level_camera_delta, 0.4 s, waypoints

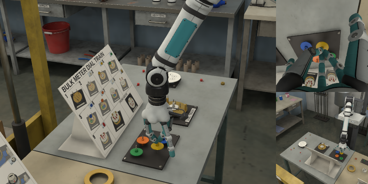R 40 778 1102, 0 100 0, -99 0 -11, 0, tips 0 -6 147, 100 -32 139, 5 6 147, -6 8 147, -99 -32 140. Base. Camera 852, -2 47 88, 100 4 0

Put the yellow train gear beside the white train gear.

R516457558500511499499t500505497i494502504m495494496r504496497l505501503
